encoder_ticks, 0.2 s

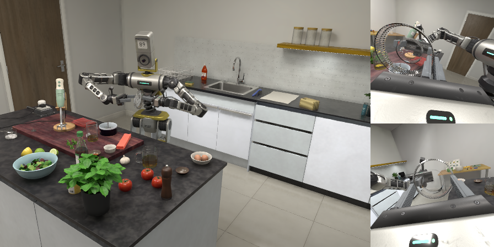R joints 100 42 -115 109 -131 -37 39, 420 35 267, 2 99 15, 100 -2 0, 87. L joints 22 53 -19 120 -37 53 -66, 362 100 262, 0 -99 10, -100 0 1, 6. Torso joints 473. Base. Camera 2198 851 831, -91 -22 -36, -25 97 3
3182,2525,742,3283,560,1631,2497,87,2302,2656,1835,3412,1630,2651,1299,6,473,0,0,2048

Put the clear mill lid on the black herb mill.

3162,2503,764,3281,582,1658,2469,84,2302,2656,1835,3412,1630,2651,1298,0,473,0,0,2048
